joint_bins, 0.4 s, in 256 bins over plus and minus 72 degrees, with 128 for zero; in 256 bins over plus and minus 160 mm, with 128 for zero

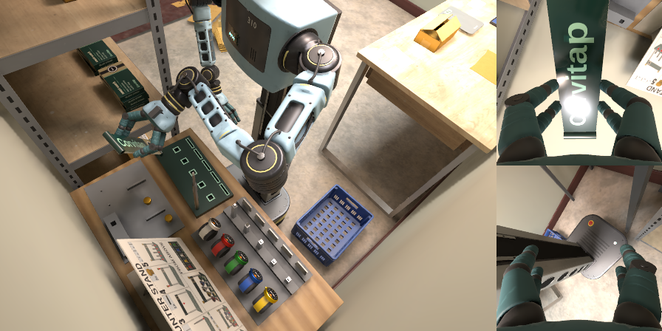R joints -22 52 -63 89 123 -8 5, 63 -168 762, 6 61 -79, 63 -64 -45, 112, tips 19 -66 131, 19 66 131, -19 66 131, -19 -66 131. L joints 76 32 -95 127 12 -96 24, 502 63 1193, 87 4 -48, -20 94 -27, 54, tips 19 34 130, 19 -35 131, -19 -34 131, -19 35 131. Torso joints 896. Base. Camera 575 591 1880, -36 -39 -85, -82 57 9

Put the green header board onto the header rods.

128 127 129 127 128 127 127 255 128 128 128 128 128 128 128 128 128 128 128 128 114 127 116 134 86 111 166 89 128 128 128 128 128 128 128 128 128 128 128 128 130 128 128 128
